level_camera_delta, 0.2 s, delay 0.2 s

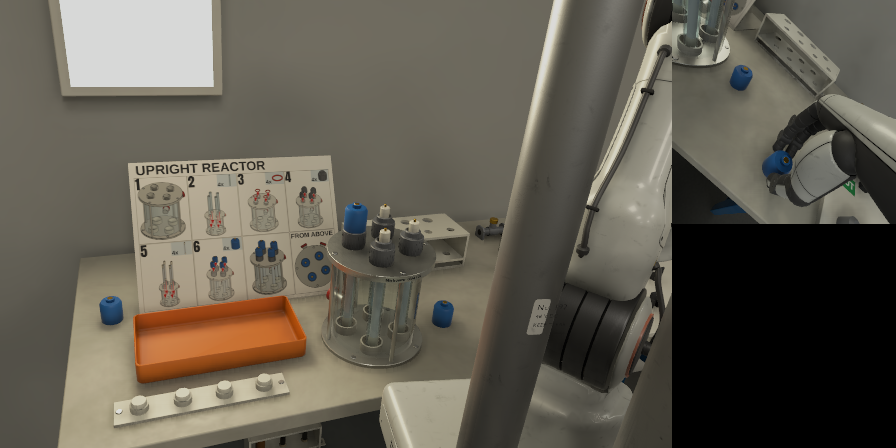R 451 604 902, 0 100 0, -51 0 86, 33, tips 21 37 177, 34 91 179, 8 92 178, -14 57 94, -30 55 84. Base. Camera 642, 3 42 91, 100 -7 0

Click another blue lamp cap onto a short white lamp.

R500500500500500500482t504544483i496478492m499479491r500500493l501502493 B500500500
